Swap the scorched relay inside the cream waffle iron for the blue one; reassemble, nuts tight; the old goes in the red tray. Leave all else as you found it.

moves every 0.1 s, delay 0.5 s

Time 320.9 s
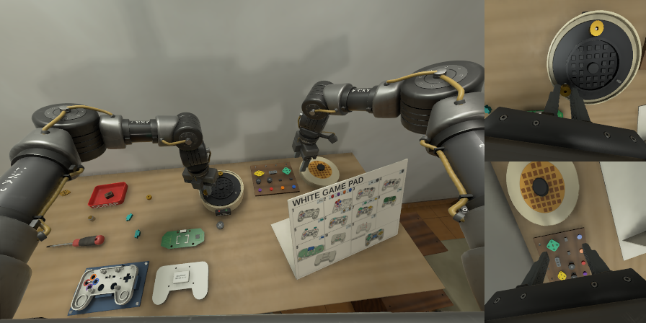C550 R558644370500600500512500401064e584544320 L464653343500600500598500481020e406563319

L498508497
L498507498
L498507498
L498507498
L499507498
L499507498
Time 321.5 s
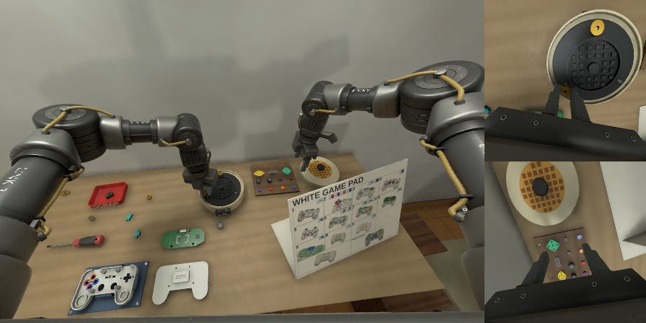C550 R558644370500600500512500401064e584544320 L464654343500600500598500481020e406563319

L498507498
hold
hold
hold
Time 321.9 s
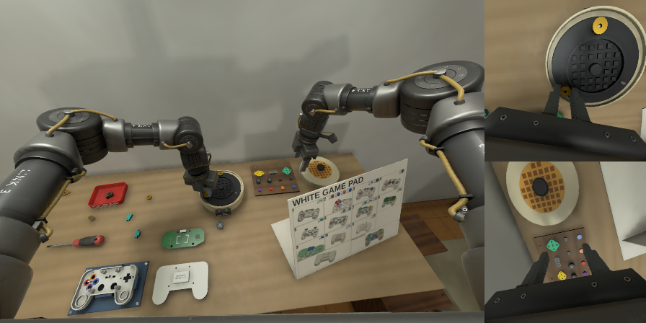C550 R558644370500600500512500401064e584544320 L464657343500600500598500481020e406565319

L498503498500523500500
L498503498500547500500e528490507
L498503498500561500500
L498503498500562500500e531484508
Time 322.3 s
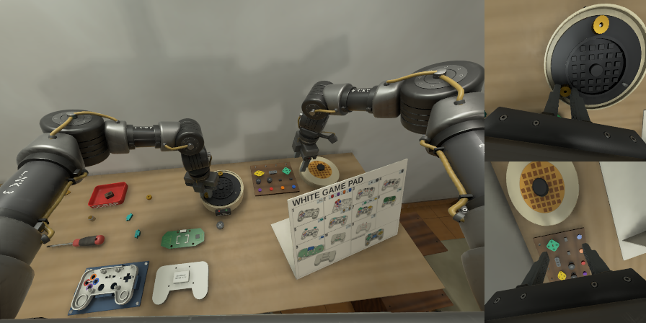C550 R558644370500600500512500401064e584544320 L464658343500600500598500481020e407566319

L498503498500562500500
L498503498500562500500
L498503498500562500500
L498503498500562500500e531489506
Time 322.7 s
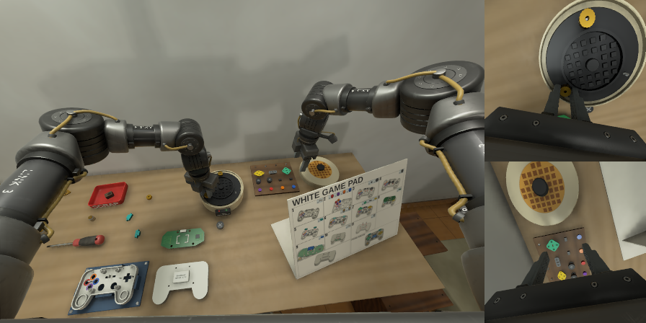C550 R558645370500600500512500401064e584545320 L464658343500600500589500454020e407565319

L498503498500562500500
L498503498500562500500e533487506
L498503498500562500500
L498503498500562500500e528496505
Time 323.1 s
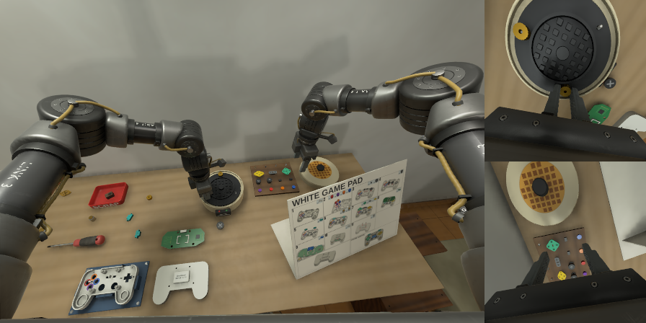C550 R558645370500600500512500401064e584545320 L464659343500600500524500403020e409559321

L498503497500563500500e525501504
R498501497 L498503497500562500500e523504504
L498503497500562500500e522506504
L498503497500562500500
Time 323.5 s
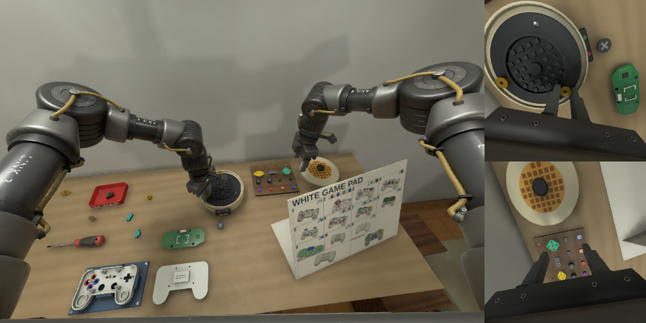C550 R558645370500600500512500401064e584545320 L464658343500600500443500418020e412552321

L498503497500562500500e523504504
L498503497500562500500e524506503
L498503497500562500500e521508503
L497503497500561500500e522506503
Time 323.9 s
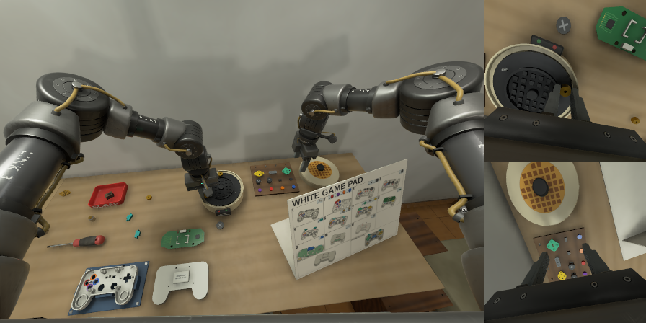C550 R558645370500600500512500401064e584545320 L464658343500600500401500487020e414550321

L497503497500562500500e523505503
L497503498500562500500e523506503
L497503498500562500500e524506503
L497503498500561500500e523504504
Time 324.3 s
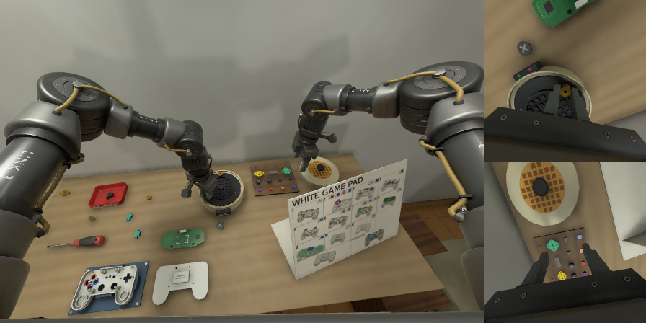C550 R558645370500600500512500401064e584545320 L464658343500600500425500566020e414549321

L497503498500562501500
L497503498500558501510
L497503498500538501508
hold
